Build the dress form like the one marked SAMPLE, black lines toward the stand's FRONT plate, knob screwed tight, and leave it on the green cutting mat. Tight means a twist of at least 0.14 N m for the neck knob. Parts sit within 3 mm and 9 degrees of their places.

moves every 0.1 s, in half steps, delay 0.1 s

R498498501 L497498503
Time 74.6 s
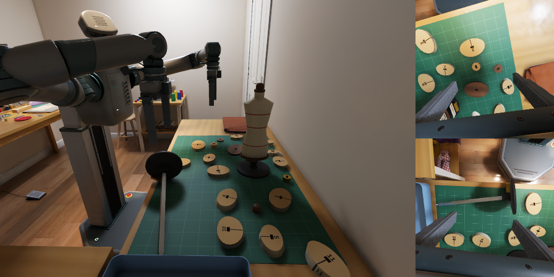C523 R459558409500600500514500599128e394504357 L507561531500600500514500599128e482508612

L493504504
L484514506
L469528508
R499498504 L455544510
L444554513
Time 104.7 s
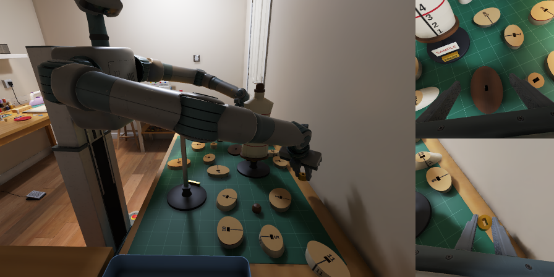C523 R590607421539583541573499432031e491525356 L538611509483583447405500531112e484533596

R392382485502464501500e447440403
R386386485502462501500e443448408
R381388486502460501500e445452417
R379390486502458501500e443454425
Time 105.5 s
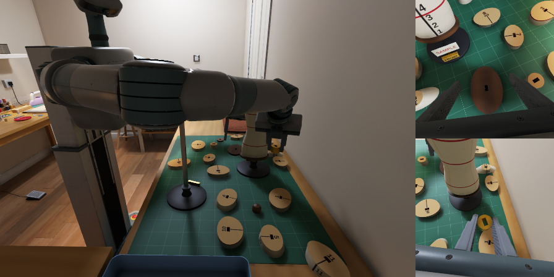C523 R555573416518582554595499469031e474508329 L538611509483583447405500531112e484534596

R372394490501446502500
R373394492501446502500e461468468
R373396492501446502500e464464473
R373396494500448500500e469462478
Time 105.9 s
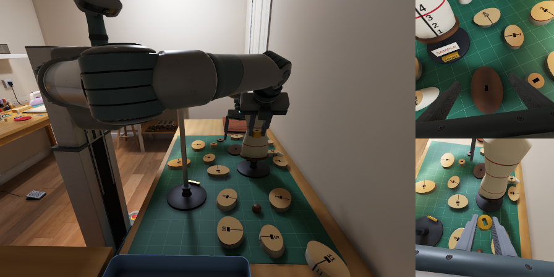C523 R538559414504582557600500493031e469504324 L538611509483583447405500531112e484534596

R370396495499448502500e470464481
R370396495499450502500e475462486
R371398498499450502500e476460489
R371400500500454500500e476458491
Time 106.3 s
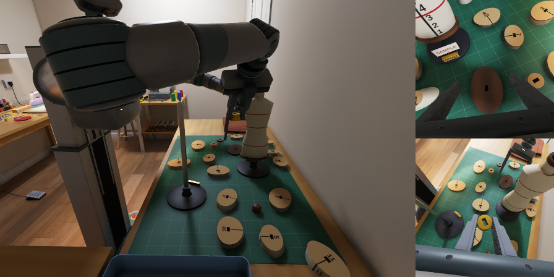C523 R516541412487582555597500523031e462496319 L538611509483583447405500531112e484534596

R370402504500456500500
R366406509499458502500
R366412511499460502500
R365430513498462501500e481468494
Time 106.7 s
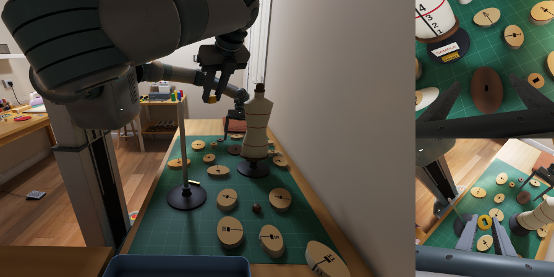C523 R499528413477583551591500542031e458491317 L538611509483583447405500531112e484534596

R371452514498466499500e479476492
R391478510500472500500e482490491
R417498507499480502500e488498492
R449504502501488502500
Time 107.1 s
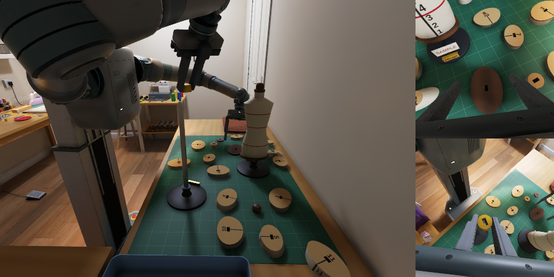C523 R480522414469584545582500557031e454487316 L538611509483583447405500531112e485534596

R473504500
hold
hold
hold
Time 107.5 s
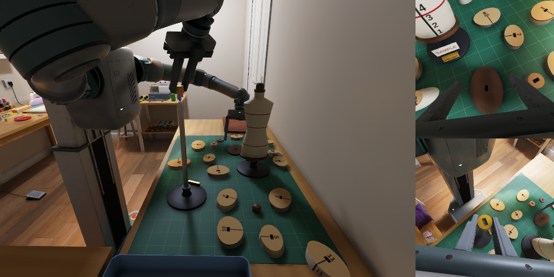C523 R475522414466583544580500560031e453487315 L538611509483583447405500531112e485534596

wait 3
R498498501
hold
hold
R501502498502498501500 L498518499
R501504496504498501500 L498536499
R502506494504496501500 L498556499
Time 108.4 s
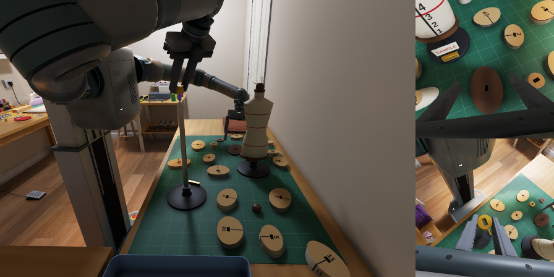C523 R475523414466583544579500561031e453487315 L538612509483583447405500531112e485534596

R502506494504498501500 L498562499
R501510496 L498554499
R498516499 L498542499500500500490
R498522499 L498524499
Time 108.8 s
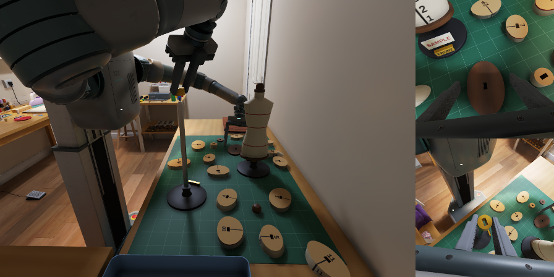C523 R476524413465582546579500562031e453489314 L538621509483583447405500531110e485538594

R498526499 L498512499
R498528499
R496530499 L498498499501500498460
R496534499 L498498499500500500460
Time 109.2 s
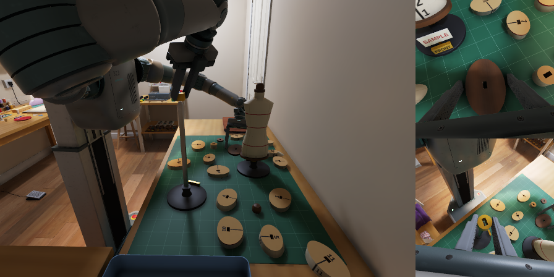C523 R476529414465582546579500562031e453491314 L538624509483583447405500531090e485540593

R498542499 L498498499500500500490
R498560499 L498498499500500500490
R498584499e502540494 L500498500500500500490
R500610500e504552495
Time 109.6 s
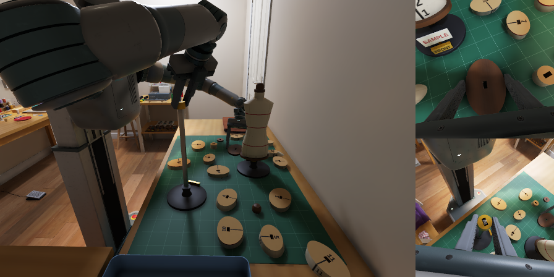C523 R476538413465581546579500562031e453497313 L538624509483583447405500531089e485540593

R500630500e504560495
R501640498e502566494
R499644498e502570494 L498498499e505494497
R499646498e501572496
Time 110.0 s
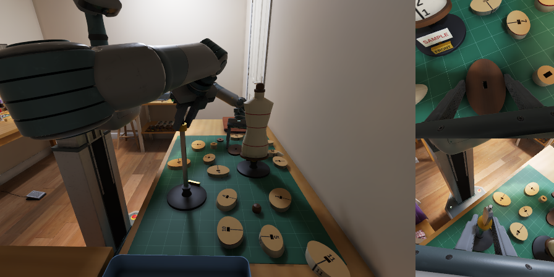C523 R476556413464581546579500562031e454504312 L538624509483583447405500531089e485540593

R499646498e504574501 Le506494495
R501648498e505572504
R501648498500500500500e508574509
R501644498e507574510
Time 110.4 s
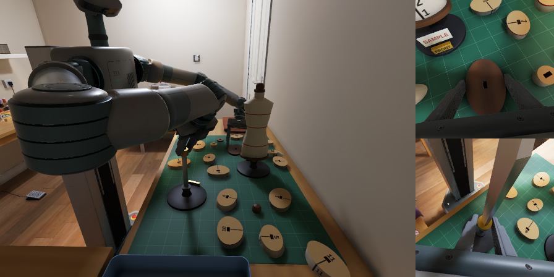C523 R476583413464581546579500562031e454518312 L538624509483583447405500531089e486539593

R501640498e509570513
R501626498e507562512
R501608498e507554512
R501580498e505538510
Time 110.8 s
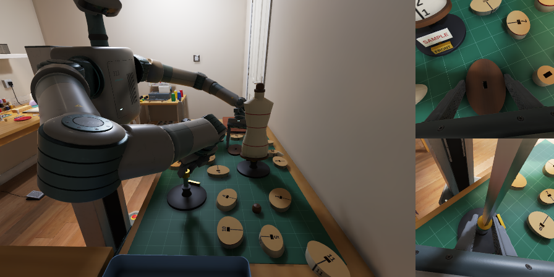C523 R476602413464581546579500562031e455526313 L538624509483583447405500531089e486539593

R499558498e502530507
R501532498
hold
hold
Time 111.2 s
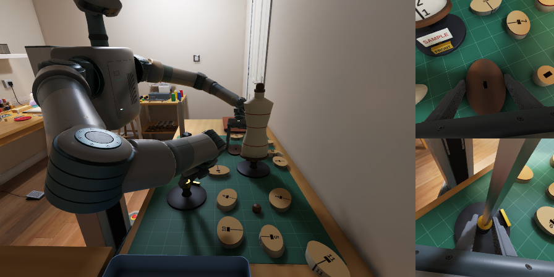C523 R476611413464581546579500562031e455532314 L538624509483583447405500531089e486539593

hold
R501500498499500498525 L498482499
L499462498500498500500
L495432490501494498500
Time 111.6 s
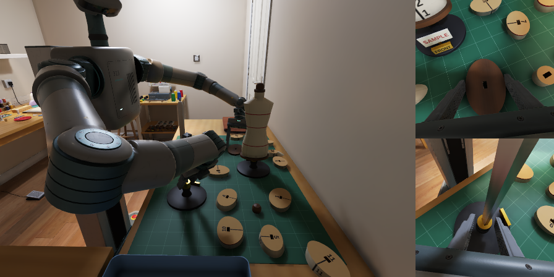C523 R476612413464581546579500562055e455532314 L538623509483583447405500531089e486539593

R498494499500500500500 L487408482502488499500
R505484489 L477390464504480499500
R517470476 L468382447504476499500
R541456458500508500500 L459382434504472499500
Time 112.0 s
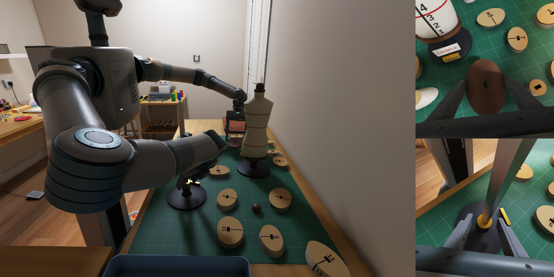C523 R477611412464581546579500562056e455532314 L536609505487584447403500524089e484533597

R566446446500516500500 L453384426504470499500
R598456449500530500500 L450388421504466499500
R622472461500540500511e510482503 L447390418506466500500e523446486
R636488475498548499500 L447392416506462500500e530446477
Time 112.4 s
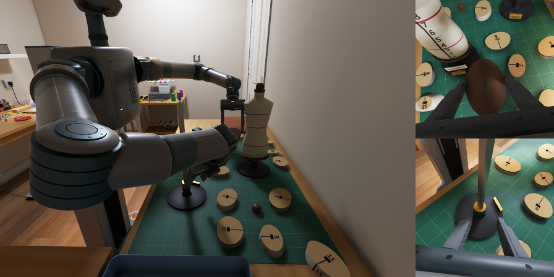C523 R491603405470581550586500551061e453528312 L529589492498586449400501505089e485523598

R639498486499552498518 L447392416506460502500e540442464
R635502494499554498500 L445394417504458501500e544440455
R628504496499554498511 L443394417504456501500
R626502497499554498500 L444394415502456501500
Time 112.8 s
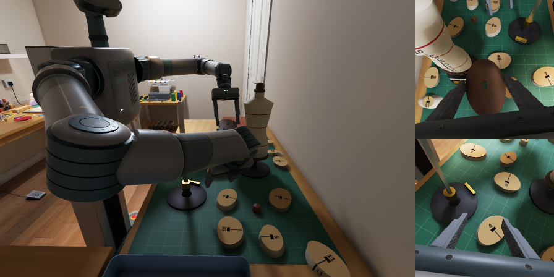C523 R510603403483582555596500529089e456527314 L522575480508587452401500485089e489516594

R623504498499554498511 L444396415501454502500
R623506498498554499500 L444398415499452502500
R628508498498554499500 L442398414499450502500
R634508497498554499500e552500542 L442398414498450499500
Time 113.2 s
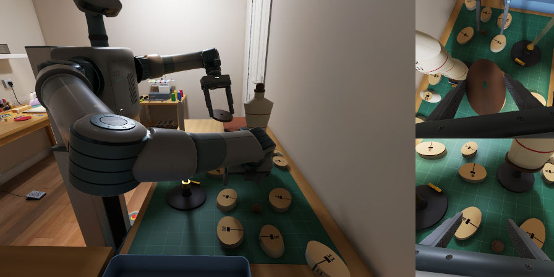C523 R532604404501582557600501496101e463528319 L513556465520588457409500458089e501502578

R640510499499554498500e560502551 L440400414498452499500
R642514500497550497500e564502558 L440400414496454499500
R635518500497546497500e563510562 L437402415495454496500
R611524499499538498500e558516559 L436404413495456496500
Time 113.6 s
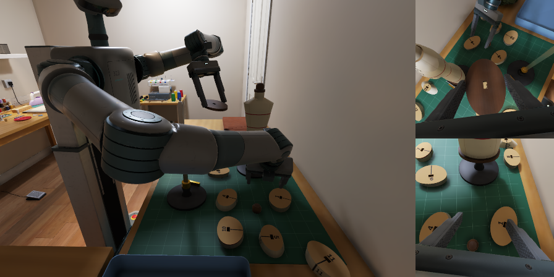C523 R552606404515583554596501472101e469528325 L506543452530588462421500438089e508490562

R581526501498530499500 L434406412495458496500
R546520501 L431412407495460496500e478380339
L427418406495462494500
R508502500499504498500 L423428400495464494500
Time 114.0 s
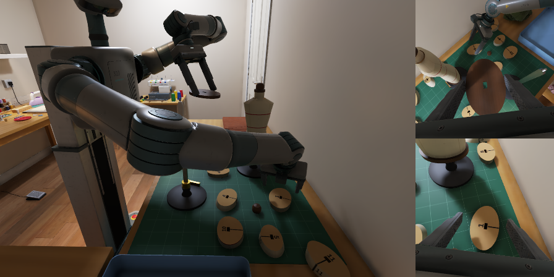C523 R565610404523583551591501458101e476530333 L496528438540586468437500422089e509470537

L421444400495466494500
L423468400495470494500
L427490406495474494500
L441508424495478494500
